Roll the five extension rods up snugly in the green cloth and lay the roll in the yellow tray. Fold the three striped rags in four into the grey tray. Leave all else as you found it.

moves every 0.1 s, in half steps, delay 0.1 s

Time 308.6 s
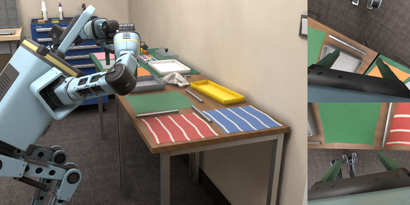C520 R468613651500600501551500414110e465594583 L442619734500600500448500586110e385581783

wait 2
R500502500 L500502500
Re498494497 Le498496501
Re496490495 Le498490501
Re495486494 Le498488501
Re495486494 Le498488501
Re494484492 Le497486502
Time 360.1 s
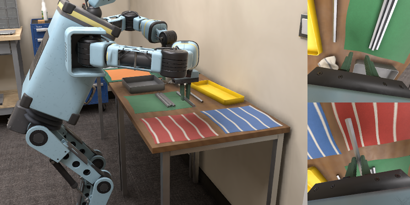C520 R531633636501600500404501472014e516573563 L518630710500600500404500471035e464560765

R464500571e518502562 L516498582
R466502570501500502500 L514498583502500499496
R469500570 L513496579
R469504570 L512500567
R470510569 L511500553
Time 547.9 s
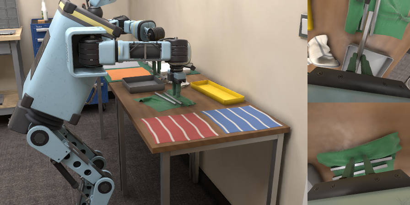C520 R527645681500600500540500408026e520572606 L502627718500600500408500461014e452568777

R500504500
hold
hold
R498504501500500500495
hold
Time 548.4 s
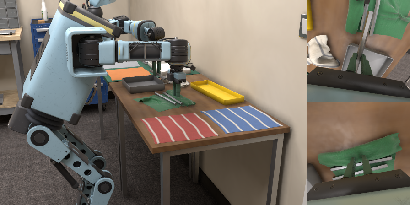C520 R527645681500600500540500408015e520572607 L502627718500600500408500461014e452568777

R499504498500500500495
hold
R500504500498500501497
hold
R500504500500500500495
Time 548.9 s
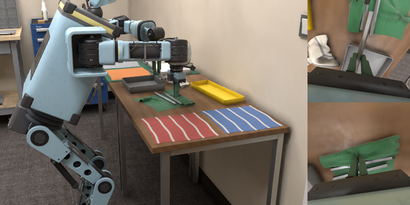C520 R527645681500600500540500408005e520572607 L502627718500600500408500461014e452568777

hold
hold
hold
hold
hold
hold
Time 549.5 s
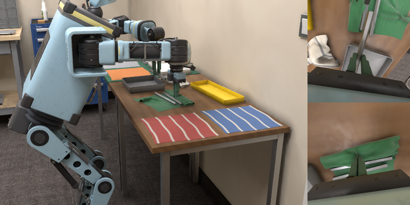C520 R527645681500600500540500408002e520572607 L502627718500600500408500461014e452568777

hold
R500500500500500503500
R500496500498498507500
R503488500496498508500
R504482502496500511500
R508482504495500514500
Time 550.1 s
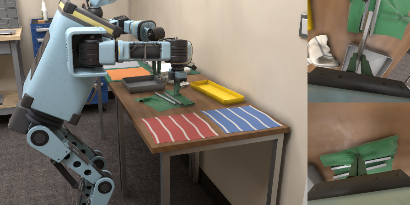C520 R527643682494600498540501409002e520572608 L502627718500600500408500461014e452568777

R511484504495500514500
R515486506495500514500
R517488509497500515500
R520490510495500517500
R525492509494500515500
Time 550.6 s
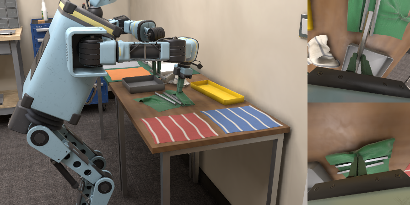C520 R531639683480598494540503408002e518573615 L502627718500600500408500461014e452568777

R525496509495500514500
R522498508495500514500
R519500508495500514500
R517500509496500511500
R515502506496500508500
